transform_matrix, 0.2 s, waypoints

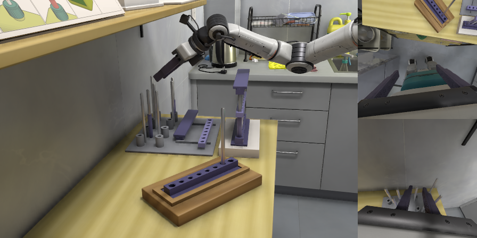R 627 -539 209, 68 -39 -62, -49 -87 0, 34. L 211 35 327, 0 0 -100, 0 -100 0, 128. Camera 600 650 493, -2 -94 -35, -100 4 -4
right matrix: 0.539 -0.494 0.682 0.627 -0.307 -0.870 -0.387 -0.539 0.784 0.000 -0.620 0.209; gripper: 0.034
left matrix: 1.000 0.000 0.001 0.211 0.000 -1.000 0.001 0.035 0.001 -0.001 -1.000 0.327; gripper: 0.128

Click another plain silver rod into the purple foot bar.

right matrix: 0.535 -0.498 0.683 0.632 -0.307 -0.867 -0.392 -0.542 0.787 0.000 -0.617 0.207
left matrix: 1.000 0.000 -0.001 0.211 0.000 -1.000 0.000 0.034 -0.001 0.000 -1.000 0.327
